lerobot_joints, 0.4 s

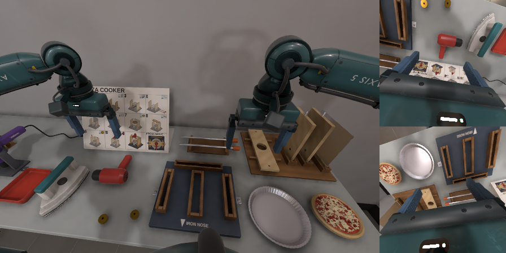R joints 102 37 -84 111 -76 98 -105, 399 -120 1026, 0 0 -100, 1 100 0, 109. L joints 108 66 -96 107 -80 98 -138, 422 323 1008, 0 0 -100, -1 100 0, 109. Torso joints 355. Base. Camera 115 10 1295, 78 9 -61, 11 -99 0
{"right_j1.pos": 101.9, "right_j2.pos": 37.2, "right_j3.pos": -84.4, "right_j4.pos": 110.5, "right_j5.pos": -76.4, "right_j6.pos": 98.4, "right_j7.pos": -104.8, "right_grip.pos": 99, "left_j1.pos": 108.2, "left_j2.pos": 66.2, "left_j3.pos": -96.3, "left_j4.pos": 107.4, "left_j5.pos": -79.9, "left_j6.pos": 97.7, "left_j7.pos": -138.0, "left_grip.pos": 99, "t1.pos": 354.5, "forward.pos": 0.0, "left.pos": 0.0, "turn_left.pos": 0.0}

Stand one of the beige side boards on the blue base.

{"right_j1.pos": 100.4, "right_j2.pos": 45.3, "right_j3.pos": -84.0, "right_j4.pos": 108.5, "right_j5.pos": -77.4, "right_j6.pos": 94.5, "right_j7.pos": -88.0, "right_grip.pos": 51, "left_j1.pos": 106.5, "left_j2.pos": 71.2, "left_j3.pos": -96.8, "left_j4.pos": 108.3, "left_j5.pos": -82.2, "left_j6.pos": 96.7, "left_j7.pos": -114.6, "left_grip.pos": 55, "t1.pos": 354.5, "forward.pos": 0.1, "left.pos": 0.2, "turn_left.pos": 0.0}
